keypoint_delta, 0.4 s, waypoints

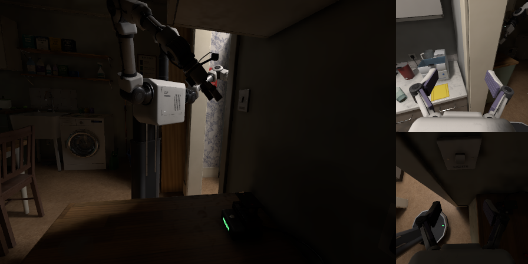R 66 5 700, 66 74 15, 22 0 -98, 87. L 337 -63 1151, 1 7 -100, -99 12 0, 96. Camera 1257, 1 20 98, 100 -5 0

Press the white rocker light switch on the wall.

R483507495497502506499502490 L501499500501501501501501501
